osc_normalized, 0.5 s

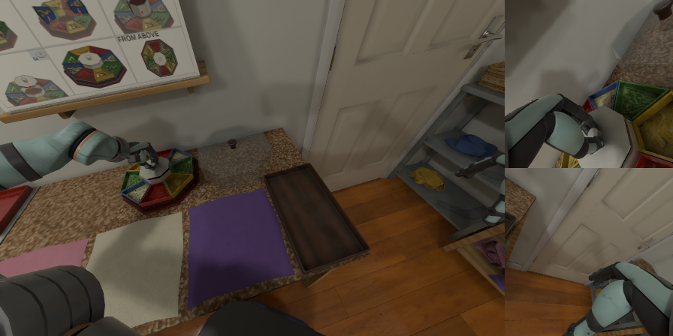R 480 -269 975, 0 0 -100, 100 0 0, 81, tips 13 -10 103, 18 89 104, 3 89 105. L 430 490 887, 1 1 -100, -95 -32 -1, 12, tips 13 -26 104, 17 -50 105, 4 -51 105. Base. Head 20 36. Camera 201 31 1264, 60 28 -75, 33 -94 -8

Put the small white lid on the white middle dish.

[0.000, 0.000, 0.000, 0.000, 0.000, 0.000, -1.00, 0.000, 0.000, 0.000, 0.000, 0.000, 0.000, 0.000, 0.000, 0.000, 0.001, 0.001, -0.046, -0.008, -0.015, -0.011, 1.00, 0.000, 0.000, 0.000, 0.000, 0.000, 0.000, 0.000, 0.000, 0.000, 0.000, 0.000, 0.000, 0.000, 0.000]
